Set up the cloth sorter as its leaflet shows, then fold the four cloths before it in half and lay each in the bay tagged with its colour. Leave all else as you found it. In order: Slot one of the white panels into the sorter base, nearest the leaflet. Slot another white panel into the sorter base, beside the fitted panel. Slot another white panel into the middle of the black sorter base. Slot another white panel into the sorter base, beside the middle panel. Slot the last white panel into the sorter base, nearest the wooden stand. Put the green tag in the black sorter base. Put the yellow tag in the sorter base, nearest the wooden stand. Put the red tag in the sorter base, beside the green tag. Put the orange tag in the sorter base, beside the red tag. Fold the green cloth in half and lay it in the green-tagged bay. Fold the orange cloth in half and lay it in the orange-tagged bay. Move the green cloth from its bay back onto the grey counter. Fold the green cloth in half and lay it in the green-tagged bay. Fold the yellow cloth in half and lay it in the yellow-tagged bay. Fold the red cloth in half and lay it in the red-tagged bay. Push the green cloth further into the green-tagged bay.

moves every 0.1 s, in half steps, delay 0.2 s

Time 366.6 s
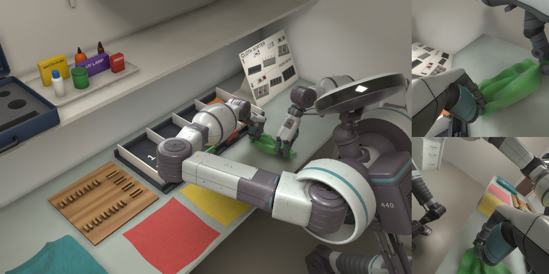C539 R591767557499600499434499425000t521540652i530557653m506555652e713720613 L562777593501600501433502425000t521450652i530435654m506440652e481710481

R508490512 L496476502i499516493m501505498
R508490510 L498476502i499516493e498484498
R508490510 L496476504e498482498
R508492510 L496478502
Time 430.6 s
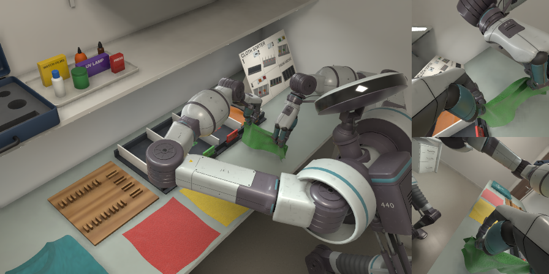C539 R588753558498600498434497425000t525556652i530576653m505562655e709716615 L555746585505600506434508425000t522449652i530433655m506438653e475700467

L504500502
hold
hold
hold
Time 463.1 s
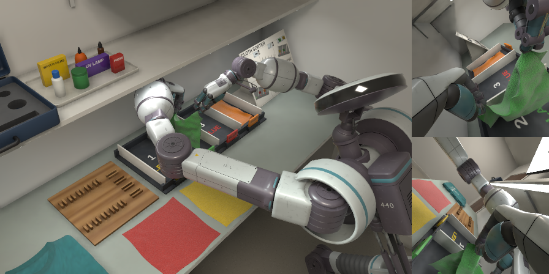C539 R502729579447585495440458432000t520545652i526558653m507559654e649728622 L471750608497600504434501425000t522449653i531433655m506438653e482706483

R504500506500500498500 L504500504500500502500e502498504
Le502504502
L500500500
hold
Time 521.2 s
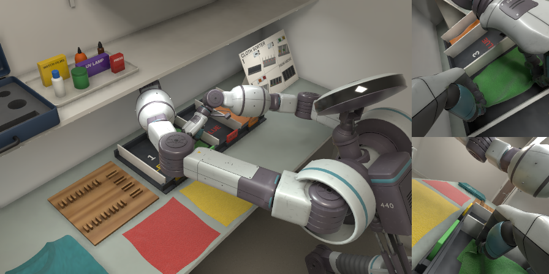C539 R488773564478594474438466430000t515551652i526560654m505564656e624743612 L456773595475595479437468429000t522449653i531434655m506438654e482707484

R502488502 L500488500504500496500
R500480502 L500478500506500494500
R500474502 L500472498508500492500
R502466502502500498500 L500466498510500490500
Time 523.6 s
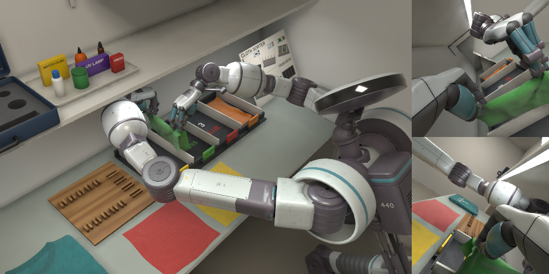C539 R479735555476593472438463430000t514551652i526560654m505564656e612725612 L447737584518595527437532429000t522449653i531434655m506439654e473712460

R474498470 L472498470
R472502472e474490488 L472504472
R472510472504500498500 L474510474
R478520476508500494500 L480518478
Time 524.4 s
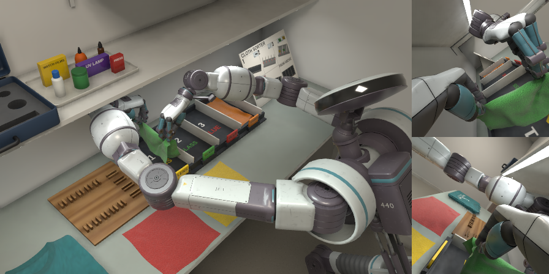C539 R470739544481596478436471429000t514551652i526560654m505564656e600722607 L437741573518594528438533429000t522449653i531434655m506439654e472713454

R500530500512500490500 L502526502496500502500
R500522500508500492500 L502518502
R500514500506500494500 L502512502498500502500
R500508500 L500506500
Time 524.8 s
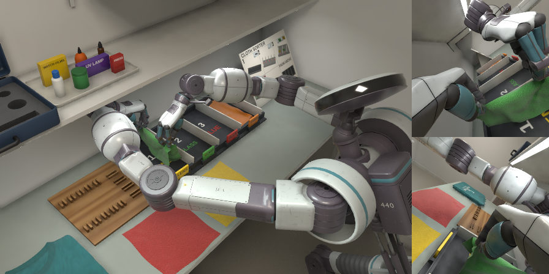C539 R470746544488598487435482426000t514551652i526560654m505564656e597719605 L438747574517595525437530429000t522449653i531434655m506439654e472715454

hold
hold
hold
hold
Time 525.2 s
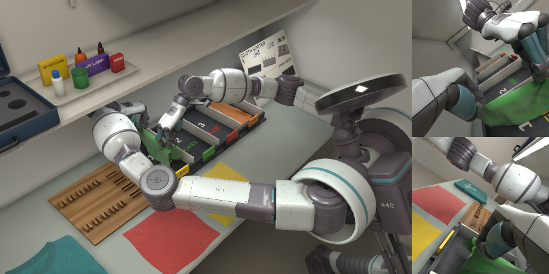C539 R470748544490599489434485426000t514551652i526560654m505564656e596718604 L438748574516596525437529428000t522449653i531434655m506439654e472716455

hold
hold
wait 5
R502500504 L504500502
R506502506502500498500e504490504 L506502506
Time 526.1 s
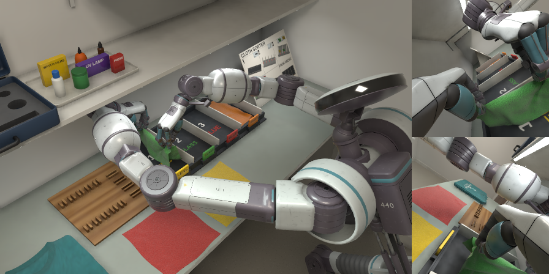C539 R470748544490599489434485426000t514551652i526560654m505564656e596718604 L438748574516596525437529428000t522449653i531434655m506439654e472716455

R510502510504500496500 L510502512
R512502514504500496500 L514504514e500494504
R516504518504500496500 L518504518
R518506520506500496500 L518504520
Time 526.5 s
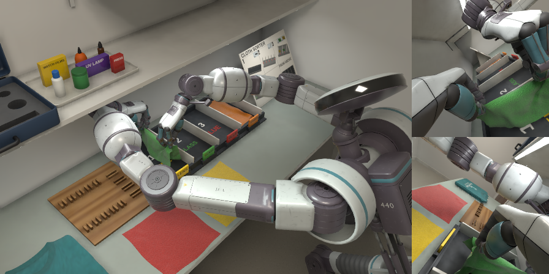C539 R471748545492599490434487426000t514551652i526560654m505564656e596717605 L439748576516596525437529428000t522449653i531434655m506439654e472716455

R518504520506500494500 L520504522502500500500
R518506520506500494500 L520506522
R518506518506500494500 L520508520
R520506518506500494500 L520508520
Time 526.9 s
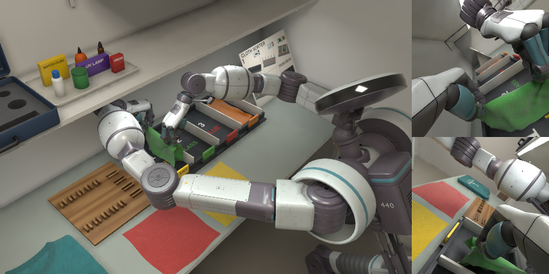C539 R475749550495600494434492425000t514551652i526560654m505564656e599716606 L443749580516595525437530428000t522449653i531434655m506439654e473716457

R518508520506500494500e512484508 L520510520
R518510520508500494500 L518512520
R516512518508500492500 L518514520
R516512516506500492500 L518514518
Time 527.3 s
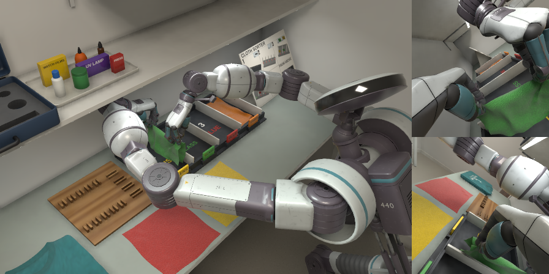C539 R479751554499600499434498425000t514551652i526560654m505564656e601714608 L447751584516595525437530428000t522449653i531434655m506439654e473718459

R516512518506500494500 L518514518
R516512518508500494500 L516514518
R516514518508500492500 L518512520e504500510
R516514518508500492500 L518514518
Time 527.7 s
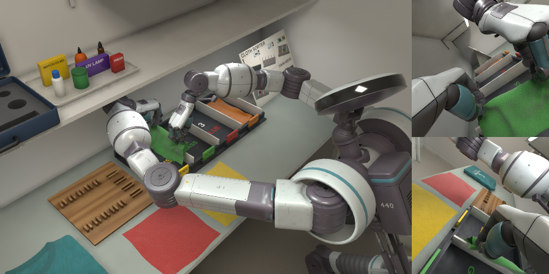C539 R483754558503600504434505425000t514551652i526561654m505564656e602712609 L451754588516595525437530428000t522449653i531434655m506439654e474719461

R516514516508500494500 L516514518
R516516516506500494500 L516518518
R516518516506500494500 L516518518
R516518516506500494500 L516518516
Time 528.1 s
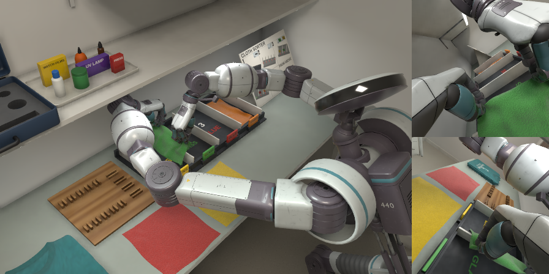C539 R486757562508599509434512426000t514551652i526561654m505564656e604711610 L454757592516595525437530428000t522449653i531434655m506439654e475720464

R514518514506500494500 L516518516502500498500
R514518514506500494500 L516518516
R514520516506500494500 L516520516
R514518516506500494500e508492504 L516518518
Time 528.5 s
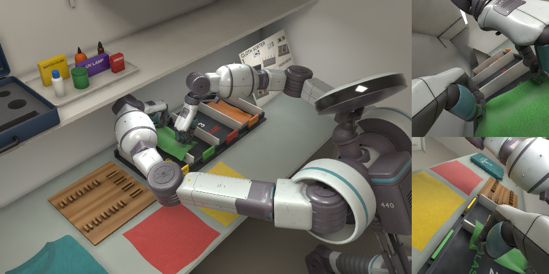C539 R489760566512598513435518426000t514551652i526561654m505565656e605711611 L458761596517595526437531429000t522449653i531434655m506439654e476723466

R514518516506500494500 L516518518502500498500
R516518516508500494500 L514518516
R516520516506500496500 L514518514e504506506
R514518516506500496500 L516518516502500500500e504504508
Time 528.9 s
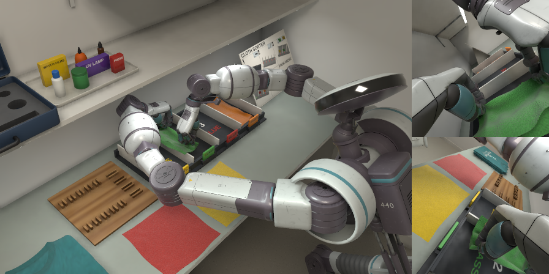C539 R493764570516597517436524427000t514551651i526561654m505565656e606710611 L461765600518595527437532429000t522449653i531434655m506439654e478725469

R514520516506500496500 L518518518
R514518514504500496500 L516518518502500498500
R514520514504500496500 L514518516
R514520516504500496500 L514518514
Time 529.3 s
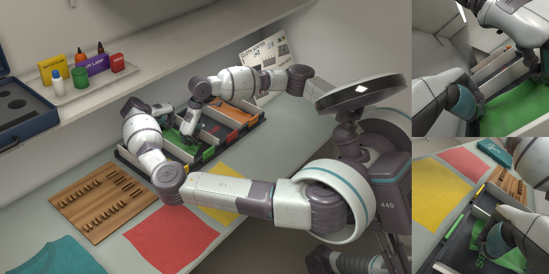C539 R496769573519596522436529428000t514552651i526561654m505565656e608710612 L464769604518594528437533429000t522449653i531434655m506439654e479727471

R512518514 L514516514502500500500
R510516512502500498500 L512514512
R508512508502500498500 L508510510
R506508506 L506506506
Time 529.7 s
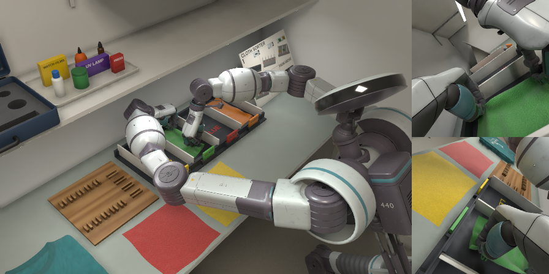C539 R498772576521595523437531429000t514552651i526561654m505565656e609712613 L467773607519594529437534430000t522449653i531434655m506439654e480730473

L502504502
hold
hold
hold
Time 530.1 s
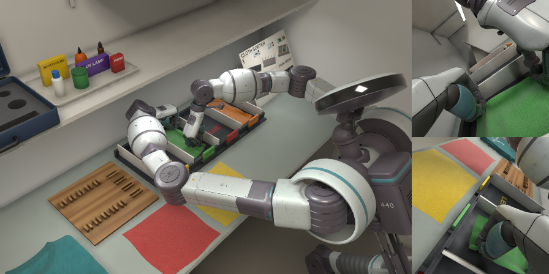C539 R500774578521595524437532429000t514552651i526561654m505565656e610713613 L468774608519594529437534430000t522449653i531434655m506439654e481731474

R502504500 L498502502500500498500t502477490i498517493
R502508500t509514495i503490496m501495496 L498504502t502485494i498510496m500500498
Rt507496500i503507500m501508499 Lt500503499i498496499m500489500
Rt506485502i502516501m501514499 L500502500t499515501i499485501m500485501
Rt507482502i501521500m501516499 Lt500517501i499484501m500486501
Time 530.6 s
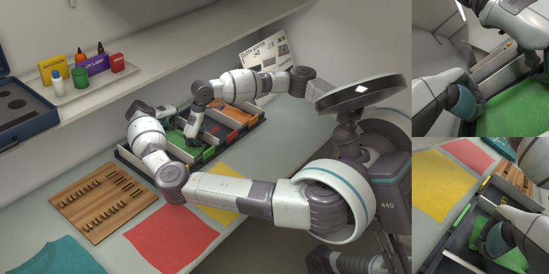C539 R500774577521595524437532429000t515552651i527561654m505565656e610713613 L468774608519594529438534430000t522449653i531434655m506438654e481731475

Rt505483502i501520500m500513500 Lt500515501i500487500m500488501
Rt501493500i501516500m500510500 Lt500511500i500496499m500493500
Rt500499500i501512500 Lt500508501
R500506500t499502500i500510501 Lt500507501i500501500m500495501
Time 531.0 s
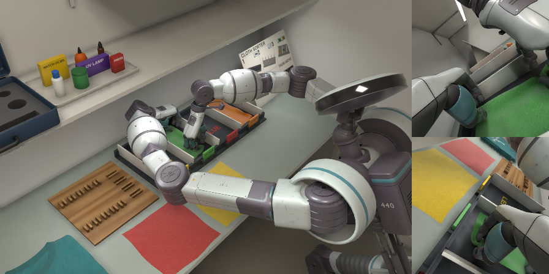C539 R500774577521595524437532429023t522535653i530577653m506580654e610713613 L468774608519594529438534430020t521461653i530419655m506423654e481731475

Ri500508502 Lt500507501
Rm500501501 Lt500507502m500494502
Ri500505503
Rm500499501 Lt501507502m500494502
Rm500499501 Lm500494502
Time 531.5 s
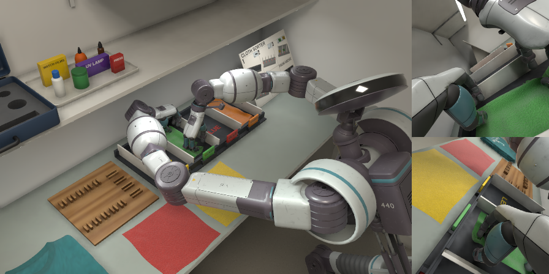C539 R500774577521595524437532429029t521535653i530583653m506585654e611713613 L468774608519594529438535430024t521464653i530419654m506421654e481731475

R500504502i500505502m500498500 L502502502
R500498502500500500500m500497500 L502494502498500502500m499494501
R500488500498500502500e502492502 L502486502t500507501m499494501
R500478498496500504500i500503501e506486504 L500476502498500502500t500504501
R500468498494500506500i500498500 L502468498496500504500t500497500m500494501
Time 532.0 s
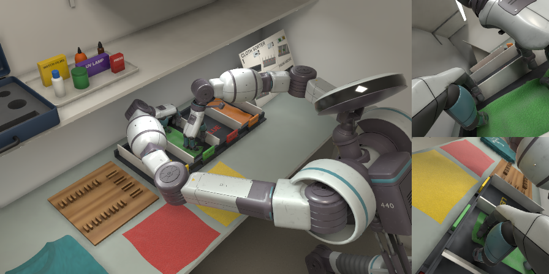C539 R500773577521595523437531429028t521535653i530585655m506582655e611713613 L468773608519594528438534429030t522469654i530419654m506419654e481730474

R502464496492500508500i500495499 L502462496496502504500t500495499e492466498
R502462494490500510500i500495499 L500462492494502504500t500494499m500499500e492464498
R502462492488500512500 L498462490494500504500m500504499
R500464492486500512500 L500462490494500504500m500505499
